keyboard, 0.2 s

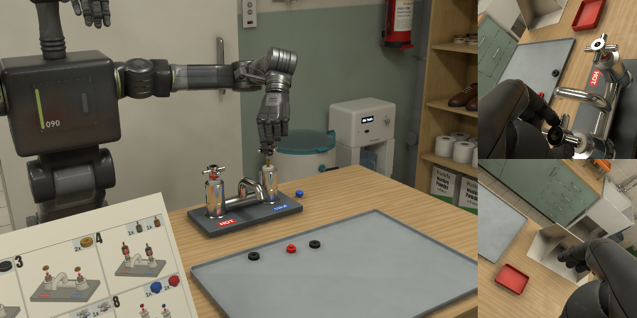R -282 62 1002, 0 100 0, 47 0 -88, 96, tips 15 -12 123, 21 106 124, 4 106 125, -13 107 122, -28 104 102. L 57 394 1147, 0 100 1, 25 -1 97, 8, tips 17 -30 124, 15 -61 125, 6 -45 62, -10 -42 55, -22 -42 51. Camera 1402, -1 34 94, 100 4 0

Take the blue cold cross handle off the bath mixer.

L> r1 x8 thumb 1 -9 -6 index 2 7 -6
